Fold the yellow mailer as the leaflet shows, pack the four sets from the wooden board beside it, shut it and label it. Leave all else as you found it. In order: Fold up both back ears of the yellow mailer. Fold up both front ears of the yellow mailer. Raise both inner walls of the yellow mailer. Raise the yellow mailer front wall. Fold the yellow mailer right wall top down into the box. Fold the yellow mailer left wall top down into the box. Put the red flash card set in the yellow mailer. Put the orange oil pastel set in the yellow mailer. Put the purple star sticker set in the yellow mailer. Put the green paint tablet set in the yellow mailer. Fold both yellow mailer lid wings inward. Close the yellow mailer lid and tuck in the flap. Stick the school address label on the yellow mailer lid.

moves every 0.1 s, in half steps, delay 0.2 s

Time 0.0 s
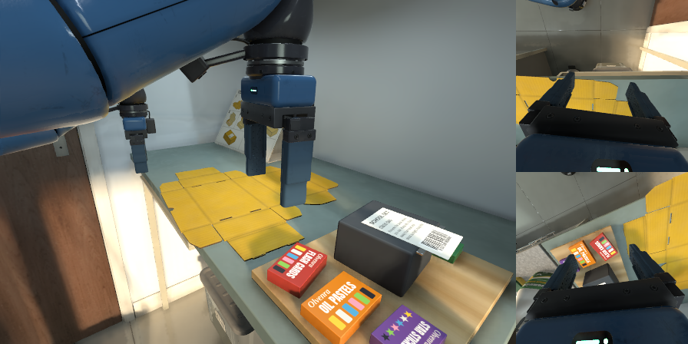C520 R506532324500600500460500592094e457498265 L423554409500600500460500592094e387520342

hold
B501503501
B504511503
R499500502 B507522505
L499504507 B510532507
B513541510
B516549512
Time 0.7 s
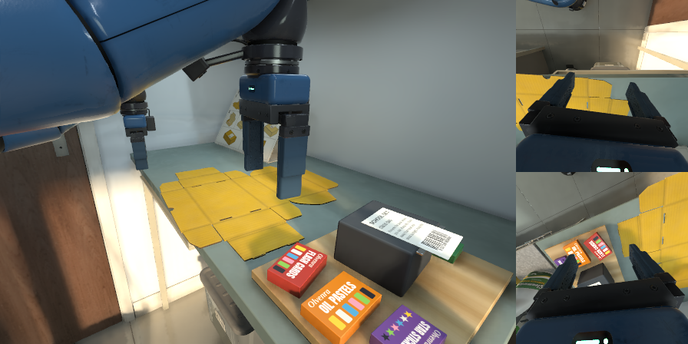C520 R505532331500600501459499591094e457498271 L421553415500600501459499591094e386520347

B518556514
B519560514
B519562515
B519562515
B519561515
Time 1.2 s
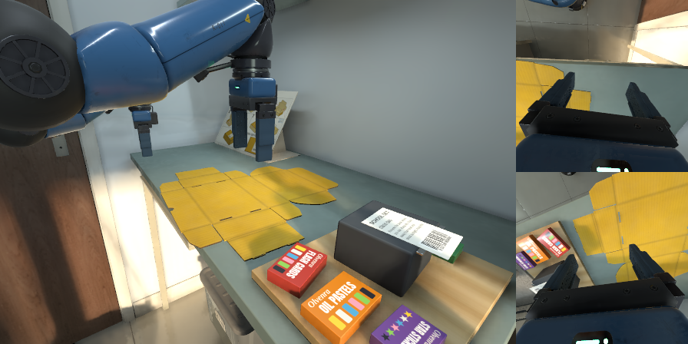C520 R497532369500600500454500589094e453498303 L409554449500600500454500589094e378520376

B518558514
B517552513
B515545511
B512536509
B508527506
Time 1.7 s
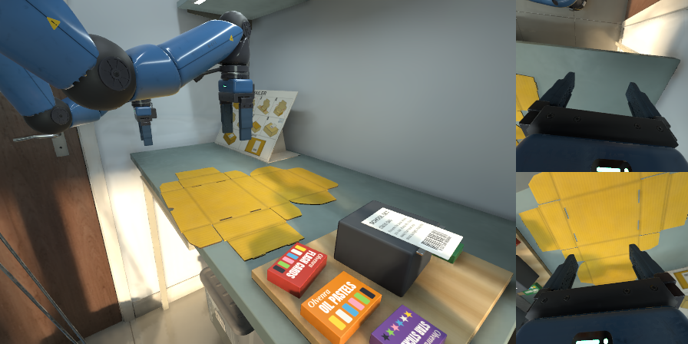C520 R486532409500600500450500586094e446498341 L394555484500600500450500586094e368520410

B505516504
hold
hold
hold
hold
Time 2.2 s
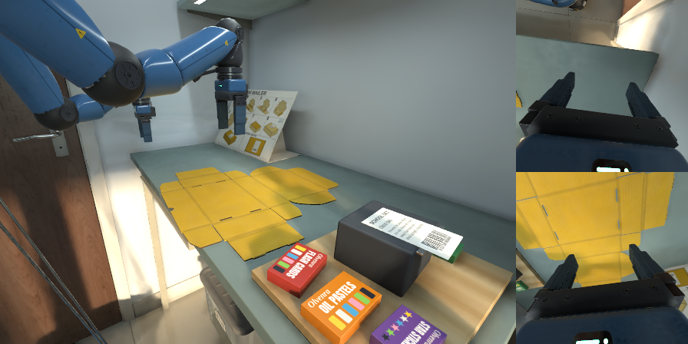C520 R482532421500600500448500586094e442498356 L389554495500600500448500585094e363520423

hold
hold
hold
hold
hold
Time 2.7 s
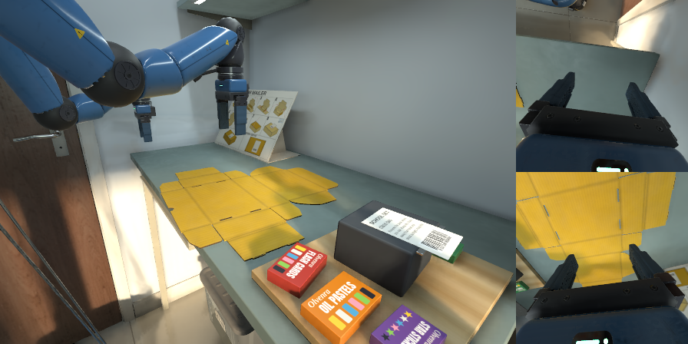C520 R483532421500600500448500586094e443498356 L389554494500600500448500585094e363520423

R502500494500500500497 L504498495500500500497
R509506489 L522500489
R517512483502500501492 L545502480500500500492
R528520472 L568504468498500499500
R539526462502500501486 L587504457498500499494
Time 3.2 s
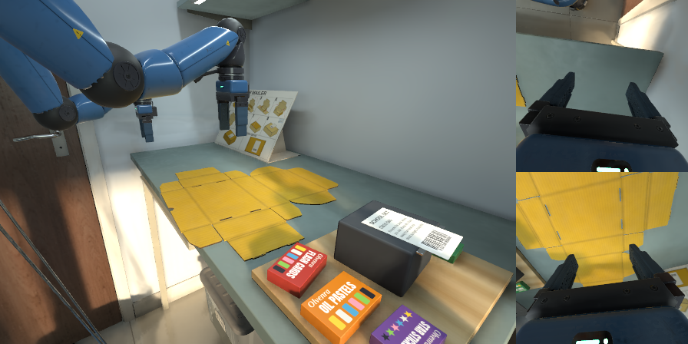C520 R484533419500600500448500586094e443498355 L393554492500600500448500585093e364520422

R542530455 L596504452498500499500
R545532452503500500495 L599504452498500499495
R546532450 L598506453
R546534450502500501494 L598506453497502497495
R545532452502500501500 L596504455
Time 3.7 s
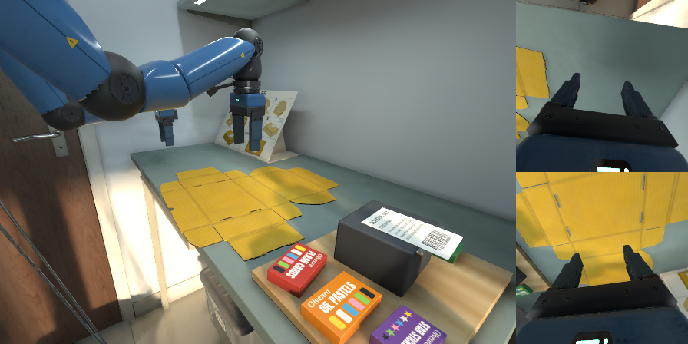C520 R495541408499600502448498586075e446502348 L417556481500600499448501585075e371520420

R547534453502502501494 L596504455497500497494
R547532453502502501500 L598506453
R545532452503500500494 L598504453500500497495
R546532450503500500500 L596504452498500496500
R546534450502500501494 L596504452497500497495
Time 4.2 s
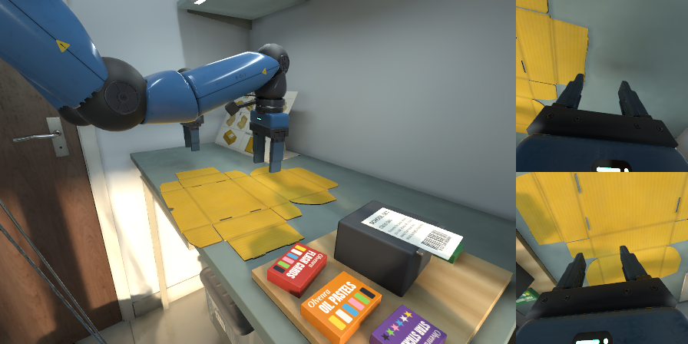C520 R508550394497600504449496586057e451505340 L444557468501600497449503586059e383516419

R544536453502500501500 L598504453
R540540458 L596506455498500499496
R528546472 L587520460
R516550484 L572534466498500496500
R505544494501500498500 L542544480
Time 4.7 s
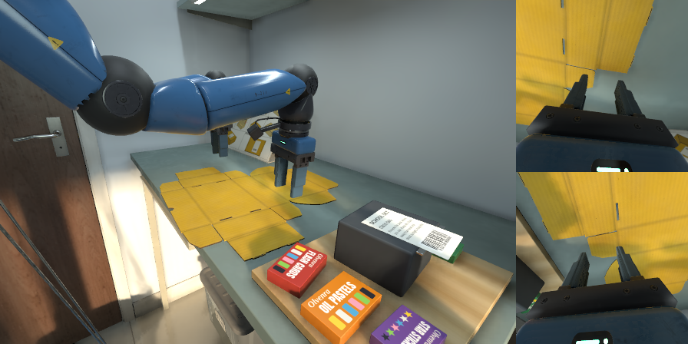C520 R519561382496600505449494586051e456505333 L471559455502600495449505586050e398508419

R500530500 L512546495
R497514500 L499530502
R497502500500500500500
hold
hold
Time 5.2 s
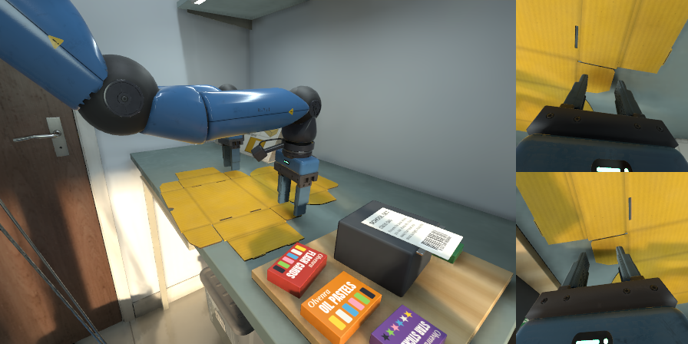C520 R521569381497600506449493586051e457504333 L479569452504600494449507585050e405504419

R501506498 L500504500
R500512500 L500510500
R500512500 L500512500
R498510499 L498512499
R498510499 L498512499500502500500
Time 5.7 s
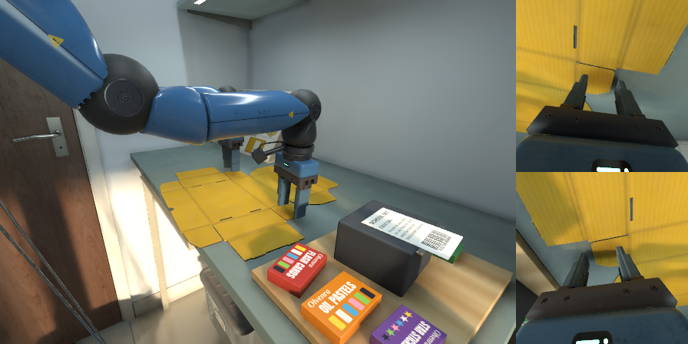C520 R521571381496600506449493586051e457504333 L478571452504600494449507586050e405504419

R498512499 L498512499
R500512500 L500512500
R500512500 L500510500
L500508500
hold
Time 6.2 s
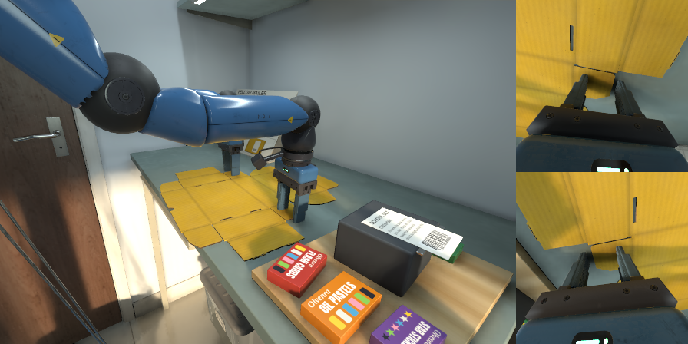C520 R521574380497600506449493586051e457504333 L478574452504600494449507586050e406503419

hold
R497504503 L501504496
R498500506 L504500493
R495500509 L506498489
R494500511 L507498488
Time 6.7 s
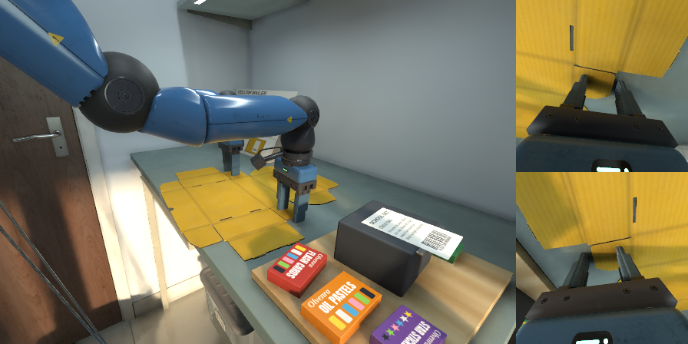C520 R520574381497600505449494586051e457504333 L479574451503600495449506586051e406503419

R491500511 L506498489
R492500509 L505498491
R495496506502500501497 L504496493
R495490506 L504490493
R495484506 L504484493
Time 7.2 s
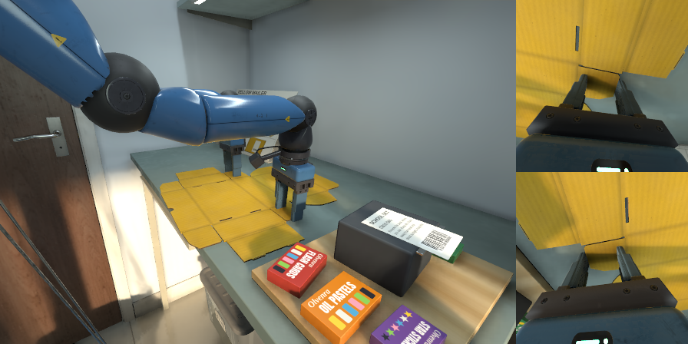C520 R520574382497600505449494586053e457504334 L480574449503600495449506586052e407503418

R494480508 L505480491
R493476512 L506474489
R490472515 L507472485
R488470518 L510472482
R487470523 L513472477
